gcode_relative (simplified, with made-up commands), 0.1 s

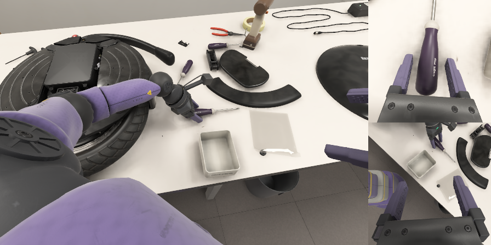R 305 -49 333, 16 73 -66, 96 5 28, 68. L 418 216 19, 40 -41 -82, -71 -71 0, 48. Camera 101 41 513, 44 32 -84, 58 -82 0

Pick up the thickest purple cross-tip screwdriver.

T2 G91 G1 X-0.2 Y-0.3 Z-0.1
